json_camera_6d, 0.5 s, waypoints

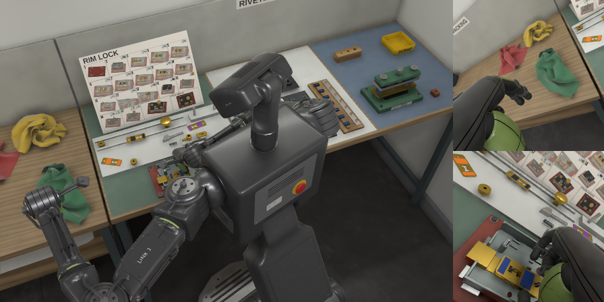R -165 73 1674, -9 66 74, -38 -71 59, 28, tips 14 15 108, 17 73 108, 6 43 68, -10 42 59, -22 41 54. L -459 170 1272, 3 64 77, 60 60 -53, 79, tips 15 0 124, 24 -94 126, 7 -94 125, -10 -40 66, -21 -39 60. Base. Camera 2169, -2 -65 -76
{"right": {"position": [-0.165, 0.073, 1.674], "rotation": [-0.921, 0.232, -0.312, -0.380, -0.713, 0.590], "gripper": 0.028, "thumb": [0.014, 0.015, 0.108], "index": [0.017, 0.073, 0.108], "middle": [0.006, 0.043, 0.068], "ring": [-0.010, 0.042, 0.059], "little": [-0.022, 0.041, 0.054]}, "left": {"position": [-0.459, 0.170, 1.272], "rotation": [0.801, -0.474, 0.366, 0.598, 0.604, -0.527], "gripper": 0.079, "thumb": [0.015, 0.000, 0.124], "index": [0.024, -0.094, 0.126], "middle": [0.007, -0.094, 0.125], "ring": [-0.010, -0.040, 0.066], "little": [-0.021, -0.039, 0.060]}, "base": [0.000, 0.000, 0.000]}

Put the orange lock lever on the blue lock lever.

{"right": {"position": [-0.166, 0.066, 1.665], "rotation": [-0.921, 0.232, -0.313, -0.380, -0.714, 0.588], "gripper": 0.023, "thumb": [0.017, 0.021, 0.107], "index": [0.017, 0.074, 0.108], "middle": [0.006, 0.044, 0.074], "ring": [-0.010, 0.041, 0.065], "little": [-0.021, 0.039, 0.058]}, "left": {"position": [-0.459, 0.170, 1.272], "rotation": [0.801, -0.474, 0.366, 0.598, 0.604, -0.527], "gripper": 0.080, "thumb": [0.015, 0.001, 0.124], "index": [0.024, -0.094, 0.126], "middle": [0.007, -0.093, 0.125], "ring": [-0.010, -0.040, 0.066], "little": [-0.021, -0.039, 0.060]}, "base": [0.000, 0.000, 0.000]}
